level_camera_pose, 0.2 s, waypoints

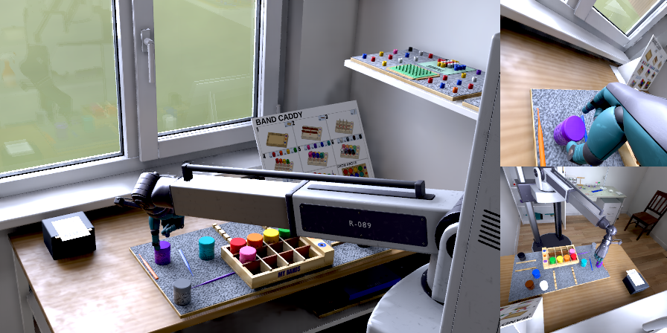R -210 918 1534, 0 100 0, 26 0 96, 32, tips 15 13 122, 16 83 123, 6 36 87, -8 31 78, -18 33 70. Base. Camera 1000, 1 41 91, 100 -3 0
R447729633500600500526500596032t500500500i500500500m500500500r500500500l500500500 B500500500

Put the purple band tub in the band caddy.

R447733634500600499526501596026t500505500i500496500m500500499l500500501
